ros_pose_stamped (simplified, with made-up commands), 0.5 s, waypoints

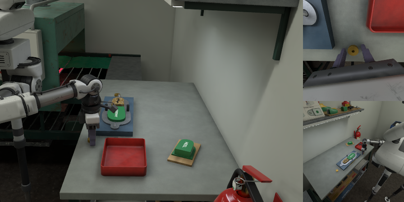R 530 -168 16, -1 1 -100, 24 -97 -1, 46. Base. Camera 685 -1203 607, 6 92 -38, 100 -4 5
pose: {position: {x: 0.5297, y: -0.1678, z: 0.0162}, orientation: {x: -0.992, y: -0.122, z: 0.004, w: 0.003}}
gripper: {position: 0.0458}
base: {forward: 0.0000, left: 0.0000, turn_left: 0.000}

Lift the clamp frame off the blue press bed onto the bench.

pose: {position: {x: 0.5332, y: -0.1532, z: 0.0951}, orientation: {x: -0.997, y: -0.073, z: -0.015, w: 0.000}}
gripper: {position: 0.0358}
base: {forward: -0.0001, left: -0.0002, turn_left: 0.000}
